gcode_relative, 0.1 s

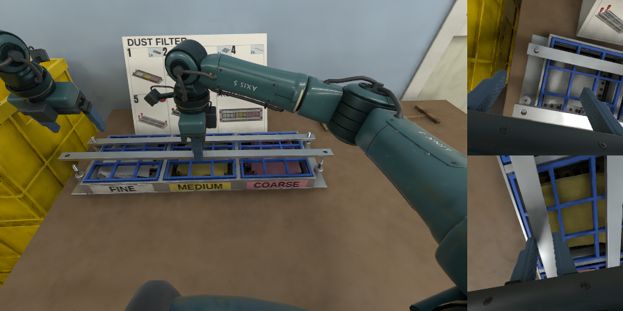R 514 -65 101, 0 0 -100, 96 -26 0, 22. L 639 198 144, 33 -10 -94, -26 -96 1, 100. Base. Head -17 43. Camera 109 -25 460, 70 -22 -68, -29 -96 0

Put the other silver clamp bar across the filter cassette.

T1 G91 G1 X-0.6 Y0.6 Z-2.8 A0.0 B0.0 C0.0 S8.7
T2 G91 G1 X-12.2 Y2.5 Z-0.1
